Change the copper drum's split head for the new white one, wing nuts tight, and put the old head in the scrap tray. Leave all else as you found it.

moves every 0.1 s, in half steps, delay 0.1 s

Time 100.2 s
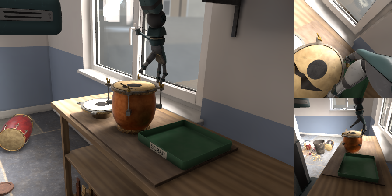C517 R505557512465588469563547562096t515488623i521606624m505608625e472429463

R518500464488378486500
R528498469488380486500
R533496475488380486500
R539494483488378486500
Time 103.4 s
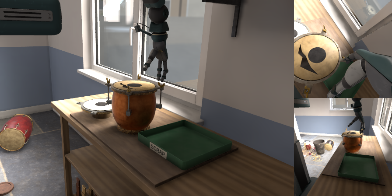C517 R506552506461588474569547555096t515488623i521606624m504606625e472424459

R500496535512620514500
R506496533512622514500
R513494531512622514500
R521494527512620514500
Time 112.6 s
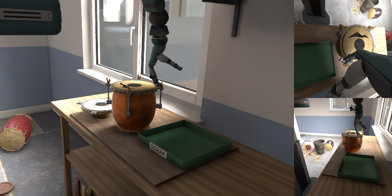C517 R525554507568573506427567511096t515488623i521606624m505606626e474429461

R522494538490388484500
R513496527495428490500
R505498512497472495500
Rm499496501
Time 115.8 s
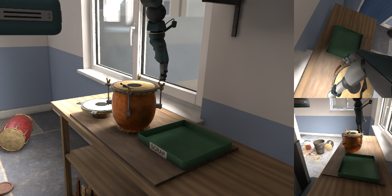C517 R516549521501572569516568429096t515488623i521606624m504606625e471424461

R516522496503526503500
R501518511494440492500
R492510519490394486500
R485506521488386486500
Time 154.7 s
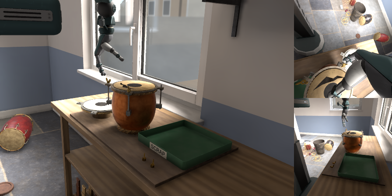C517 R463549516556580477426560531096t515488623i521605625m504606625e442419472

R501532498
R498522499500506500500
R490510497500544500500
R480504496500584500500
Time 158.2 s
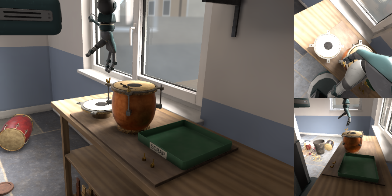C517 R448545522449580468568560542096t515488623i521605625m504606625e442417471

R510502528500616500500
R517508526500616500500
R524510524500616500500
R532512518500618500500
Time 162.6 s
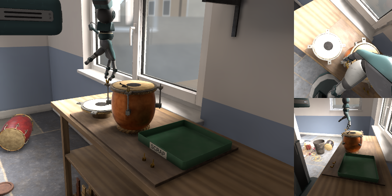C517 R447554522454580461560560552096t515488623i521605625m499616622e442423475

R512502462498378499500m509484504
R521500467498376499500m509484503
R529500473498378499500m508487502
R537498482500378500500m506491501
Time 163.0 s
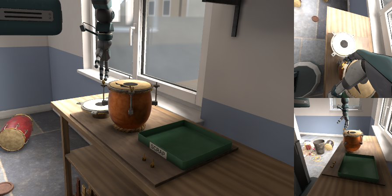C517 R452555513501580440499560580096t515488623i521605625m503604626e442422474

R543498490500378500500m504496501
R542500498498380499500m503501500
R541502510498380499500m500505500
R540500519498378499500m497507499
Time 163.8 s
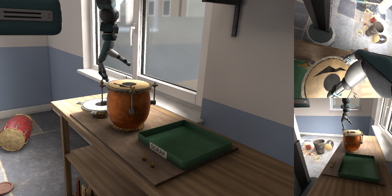C517 R470554520559580513422560483096t515488623i521605625m505606626e445422473

R486472485500554500500
R488466484500550500500
R495476490500530500500
hold
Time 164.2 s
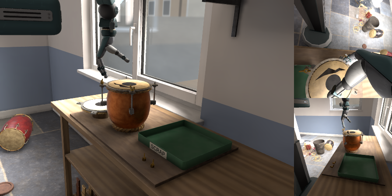C517 R467549516560580495420560507096t515488623i521605625m504606626e444418471

hold
hold
hold
hold
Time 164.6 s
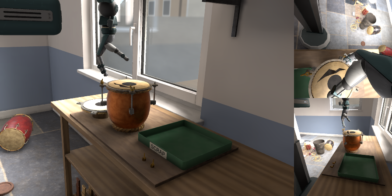C517 R467548516560580492421560511096t515488623i521605625m504606626e444417471

hold
hold
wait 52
R463490512507492498500
R428482524514484496500
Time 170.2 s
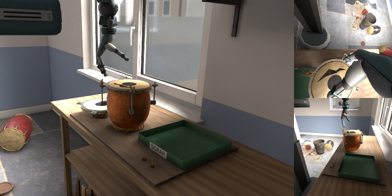C517 R467548516560580492421560511096t515488623i521605625m504606626e444417471

R410478529518478495500
R417480525518480497500
R449488516511488497500
hold
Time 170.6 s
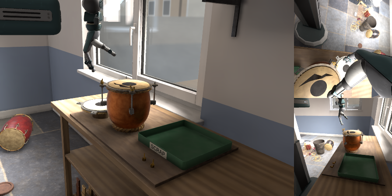C517 R451544522562578509421561507096t515488623i521605625m504606626e434412470

hold
R500500500500500500500
hold
hold
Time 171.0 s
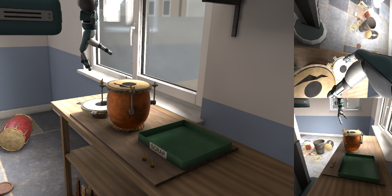C517 R449544523562578512421561507096t515488623i521605625m504606626e432411469

R501500498
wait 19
Rm500496500
Ri498501499m500478496
Ri496501499m500451481
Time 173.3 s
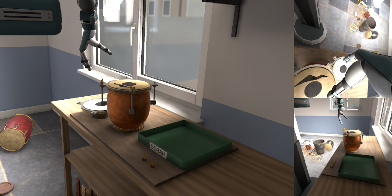C517 R449544523562578512421561507096t515488623i521605625m504606626e432411469

Ri495501499m501445458
Rm502462455
hold
hold
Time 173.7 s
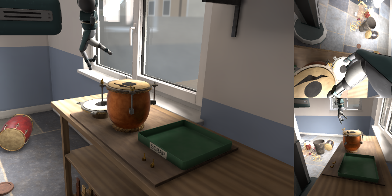C517 R449544523562578512421561507071t515488623i516602625m506545583e432411469

Rm500499495
hold
hold
hold
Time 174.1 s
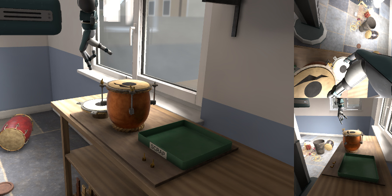C517 R449544523562578512421561507070t515488623i516602625m506544575e432411469

hold
R504506499511540504500t500504501i499498500
R509510497524580511500t500516501i499488500
R512514495530598518500t500516499
R510516495531598520500t500513496
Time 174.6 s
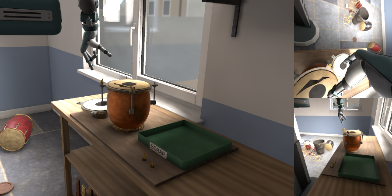C517 R450545522560580498427555542056t515497624i515593627m506544574e434411469

R510520495532596525500t499510490i500492488
R511524493535596530500t500511484i501489482
R511530493536594532500t501511486i501490484
R511534491537592536500t501511491i501491491
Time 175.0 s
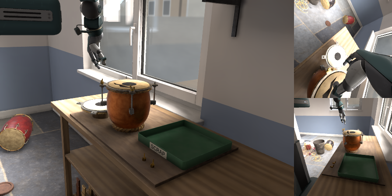C517 R451549520540591484462532587037t515511615i515581616m506544574e437412469

R511538491538590541500t501511497i501490498
R511538491538582541500t500505499i501492500
R506524494525552527500
R503508497i500496500
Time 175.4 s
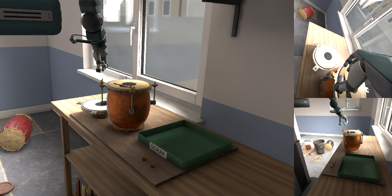C517 R452557519505600496519503598019t517523607i517570608m506544574e442418472

hold
R500500500500500500500t500501500i500498500
Rt501504500
hold
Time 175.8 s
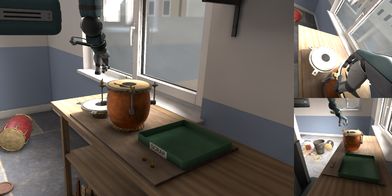C517 R452559519500600500528500596017t516523606i517567608m506544574e443420473

R500502500t501503499i501496498m500500499
R500520500i500497499m501500500
R501538498t500505498i501494497m500500498
R502542499t500500501i500502501m500500501
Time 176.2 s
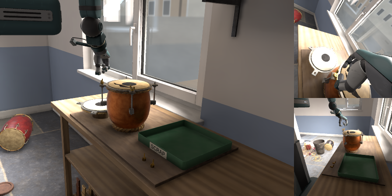C517 R452560519500600500528500596012t517527606i518565607m506543573e443421474

R502534501
R500524500i499504502
R499526498
R500528500i499505503
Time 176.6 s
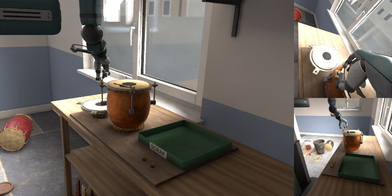C517 R452565519500600501528499596009t517529604i518563605m506543574e444426476

R500528500i499505504
Rt500497505i499506506
Rt500497504i499505505
Rt500500503i500501503m500500499
Rt500503502i500498502m500500497
Rt500504501
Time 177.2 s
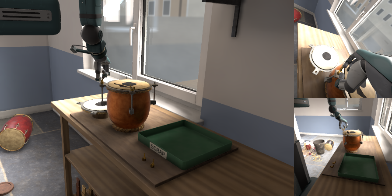C517 R452566519500600501528499596009t518530604i518563604m506543573e444427476

Ri500498502m500500497
Ri500498503m500500497
Rt498503501m500500497
hold
Rt498503501i500498503m500500497
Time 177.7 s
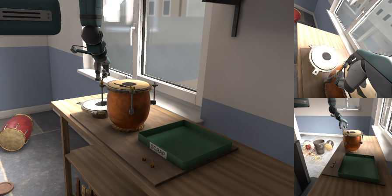C517 R453566519500600502528498596006t520532604i518562603m506544569e444427477

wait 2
Ri500497503m500500497
R497520495
R497516495
R497508495t497503500m500501498
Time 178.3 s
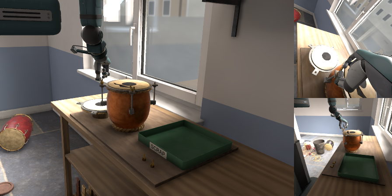C517 R453566520500600502528498596005t521533604i519561603m506544565e444427476

R497498495
R497482495t498503499i500497502
R497470495i500496500
R499474498t500503500i501497500
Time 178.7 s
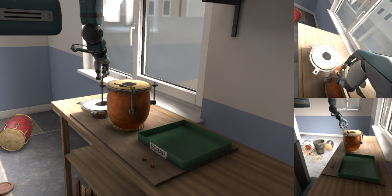C517 R452563519500600500528500596001t518536604i518559606m506545563e444423475

Rt500503500i501497500
Rt499502502i500498502m500499512
Ri499498502
Rt499501502i499497502
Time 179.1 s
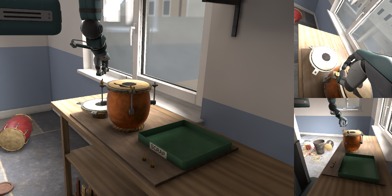C517 R452561519500600500528500596000t518538605i519556607m506543568e443422474

Rt500503501i500496501
Rt500502502i500497501
Rt500494508i498510511m499500510
Rt499474517i498530517m498514534
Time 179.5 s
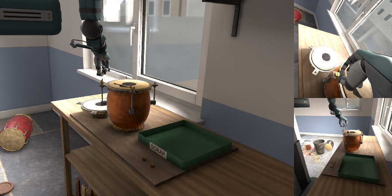C517 R452561519500600500528500596000t518540607i519553609m506543574e443422474

Rt496457516i501545514m497537547
Rt499459509i503538505m498558539
Ri505525498m500552518
Rt500487498i503510498
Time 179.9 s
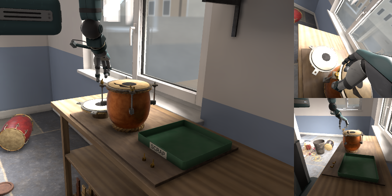C517 R452561519500600500528500596068t515502625i518596626m503575622e443422474

Rt499493498
hold
hold
hold
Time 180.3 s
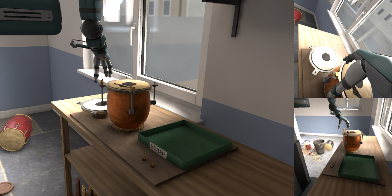C517 R452561519500600500528500596096t515489623i521606624m504606625e443422474

hold
R497480489480480492500
R494460477459460485500
R493450475452450485500
R495456475451446489500
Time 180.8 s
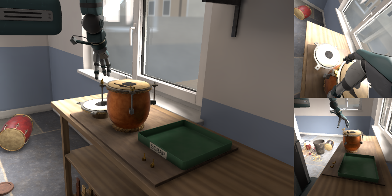C517 R452557516506599486514513598096t515488623i521606624m505606625e442417471

R498466480450444493500
R498476485451442497500
R498484487454442500500
R497490491459444504500
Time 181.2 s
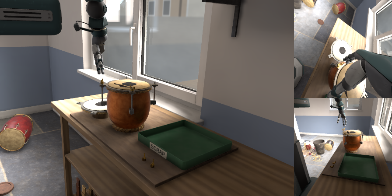C517 R452550511523588459478546586096t515488623i521606624m505606625e440412468

R499494496474464504500
hold
R501500498
hold
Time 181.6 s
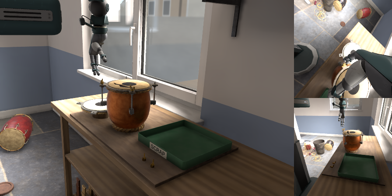C517 R452548509533580450456560567096t515488623i521606624m505606625e439415471

R500500500500500500500
hold
hold
hold
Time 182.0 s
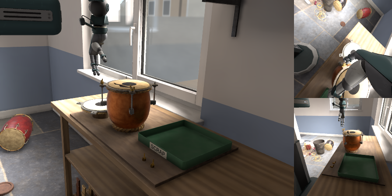C517 R452548509533580450456560567096t515488623i521606624m505606625e439415471

hold
hold
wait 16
R500518500
R500534500498500499500
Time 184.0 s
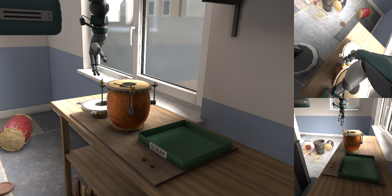C517 R452548509533580450456560567096t515488623i521606624m505606625e439415471

R500534500
R499524502500508500500
R490512505500544500500
R481502509500582500500
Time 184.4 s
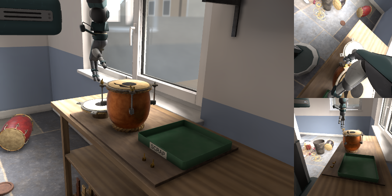C517 R451554509530580447460561569096t515488623i521606624m505606625e440420474

R481500515500602500500
R486500517500608500500
R492500519500608500500
R495500517501608498500m499501500
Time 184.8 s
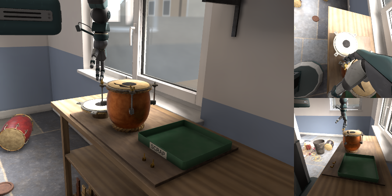C517 R446555512487579440517561578096t515488623i521606624m506606625e440421474

R496500520501608498500m498501500
R496498520500596500500
R498492508500536500500m497500500
R498484493500472500500
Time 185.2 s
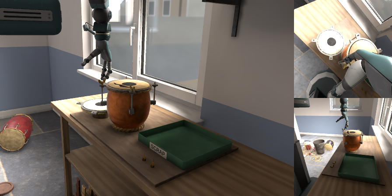C517 R444554517453579462563561549096t515488623i521606624m506606625e441421474

R500472487500446500500
R502466488500450500500m498500501
R502474494500470500500m500500501
Rm501500500
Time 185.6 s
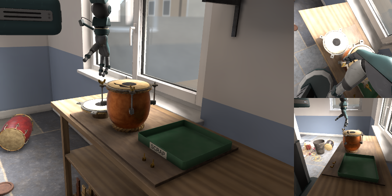C517 R444549514467580449543560567096t515488623i521606624m503607625e440417472

hold
hold
R501500498
hold
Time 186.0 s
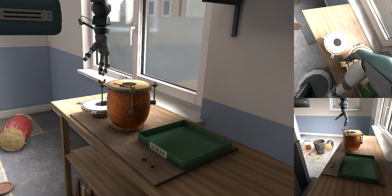C517 R444548515468579448542561567096t515488623i521606624m504606625e440416471

hold
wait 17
R495494509500546500500
R490488518500592500500
R493486523500612500500
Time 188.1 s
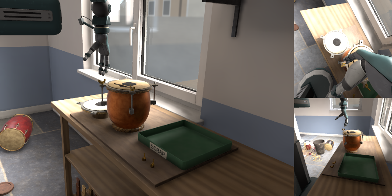C517 R444548515462579452550561562096t515488623i521606624m504607625e440416471

R497490522500614500500
R506492523500614500500
R512496522500616500500
R521500521500616500500
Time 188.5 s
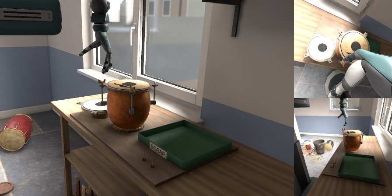C517 R443545523440580501580560497096t515488623i521606624m504607625e439414470

R526502516500616500500
R532506512500616500500
R534510506500618500500
R536512499500618500500
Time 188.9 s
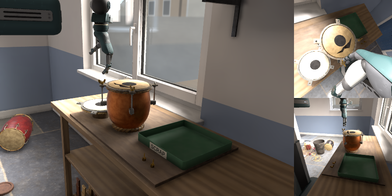C517 R449546528461580546551560438096t515488623i521606624m504607625e440415470

R536512492500610500500
R523508493500570500500
R509502497500528500500
hold
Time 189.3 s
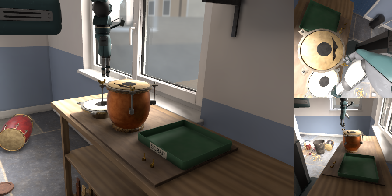C517 R456548527495580560506560420096t515488623i521606624m504607625e441416471

hold
hold
hold
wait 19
R498518499
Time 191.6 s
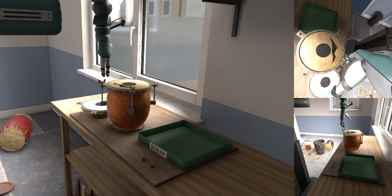C517 R457548527497580560504560420096t515488623i521606624m504607625e441416471

R498532499
R500532500
R499522502502492501500
R490512505502452501500
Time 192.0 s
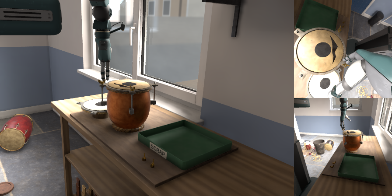C517 R456553527497580560504560420096t515488623i521606624m504607625e441419473

R479504512500410500500
R471500514500388500500
R467500513500384500500
R463498503500384500500
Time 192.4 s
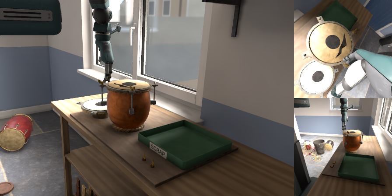C517 R450555529461580546552560439096t515488623i521606624m504607625e441421474

R461498496500384500500
R465500485502384501500m501496501
R470500476502384501500m502495501
R478500468502384501500m502494501
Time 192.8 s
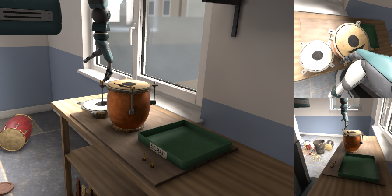C517 R443555526440580508579560489096t515488623i521606624m503610624e440421475

R487498469500396500500m501497501
R498492487500460500500m500500501
R506484508500528500500m500501500
R508472515500554500500
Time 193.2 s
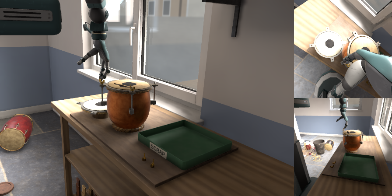C517 R440554520447580471570560538096t515488623i521606624m505605626e439420474

R508466515500550500500
R504474507500530500500
hold
hold
